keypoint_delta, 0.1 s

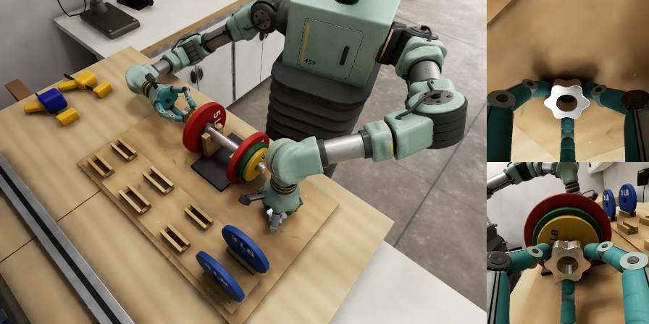R -161 634 636, 74 0 -67, -48 70 -53, 45, tips 0 -32 145, 26 15 145, -25 15 145. L 97 710 348, 0 100 0, -71 0 71, 45, tips 0 30 146, 27 -16 146, -26 -15 146. Base. Camera 738, 1 81 59, 100 -1 0

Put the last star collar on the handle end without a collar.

R500499500493512492507491508t500526489i469481482m529481483 L501476491506494512489502538t500473487i467520480m532519480 B500500500
